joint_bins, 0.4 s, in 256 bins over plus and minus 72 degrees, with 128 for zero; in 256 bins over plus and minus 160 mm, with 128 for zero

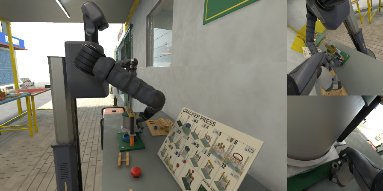R joints 59 2 -105 74 -77 55 109, 312 116 13, -8 -6 -100, -70 71 1, 10, tips 18 28 107, 18 64 108, 6 43 66, -10 40 59, -21 40 54. L joints 114 97 -107 124 128 -90 -77, 290 334 332, 0 0 -100, 30 95 0, 20, tips 16 -22 107, 17 -72 108, 6 -43 74, -10 -40 66, -21 -39 60. Torso joints 850. Base. Camera 162 -871 466, 20 97 -17, 98 -20 1

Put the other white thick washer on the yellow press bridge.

131 129 129 133 128 129 132 0 128 128 128 128 128 128 128 128 127 128 129 127 128 128 128 128 128 128 128 128 128 128 53 128 128 128 128 128 128 128 128 128 128 128 128 128 128 128 128 128 128 128
